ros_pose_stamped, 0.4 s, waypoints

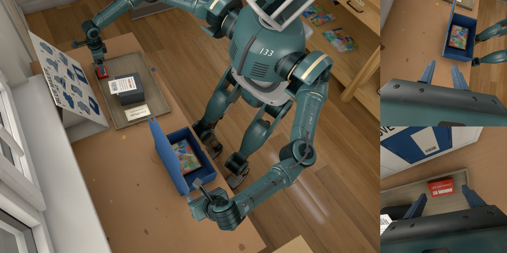R 441 -576 60, 1 1 -100, -36 -93 -1, 86. L 597 228 219, -14 -57 -81, -97 25 -1, 40. Base. Camera 880 406 1156, -40 -35 -85, -72 69 6
right_pose: {position: {x: 0.4409, y: -0.5763, z: 0.0601}, orientation: {x: -0.983, y: 0.182, z: -0.003, w: 0.004}}
right_gripper: {position: 0.0863}
left_pose: {position: {x: 0.5965, y: 0.2278, z: 0.2190}, orientation: {x: 0.582, y: -0.753, z: 0.191, w: 0.242}}
left_gripper: {position: 0.0398}
base: {forward: 0.0000, left: 0.0000, turn_left: 0.000}

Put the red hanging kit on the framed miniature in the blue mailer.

right_pose: {position: {x: 0.4432, y: -0.5714, z: 0.0211}, orientation: {x: -0.984, y: 0.178, z: -0.003, w: 0.004}}
right_gripper: {position: 0.0943}
base: {forward: 0.0001, left: -0.0001, turn_left: 0.000}
